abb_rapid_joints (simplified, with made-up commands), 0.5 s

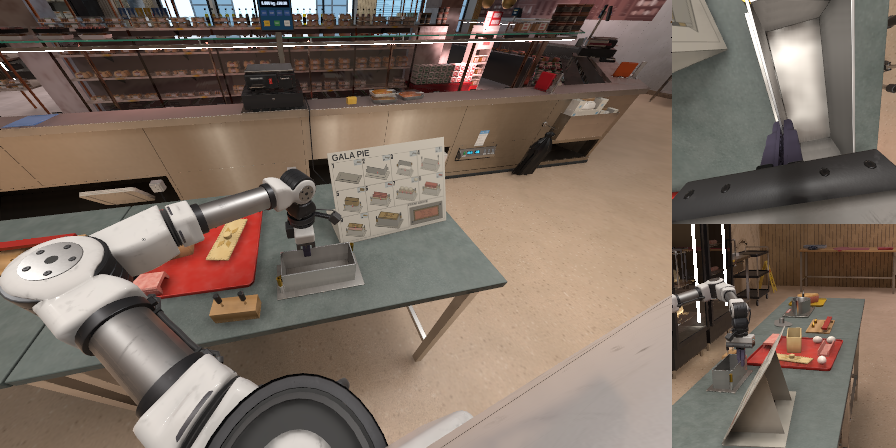R joints -44 101 92 115 81 84 30, 669 -109 931, 0 0 -100, -98 18 0, 2. Torso joints 642. Base. Camera 247 -31 1438, 67 -27 -69, -37 -93 0
MoveAbsJ [-43.8,100.8,91.9,115.4,80.7,83.5,29.6], v10, fine, tool0;
g_MoveTo 2.4;
Set_torso [642.0];
Set_base [0.0,0.0,0.0];

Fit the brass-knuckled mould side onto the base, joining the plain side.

MoveAbsJ [-43.9,100.7,92.1,115.4,80.8,83.4,29.7], v10, fine, tool0;
g_MoveTo 23.3;
Set_base [0.0,-0.1,0.0];
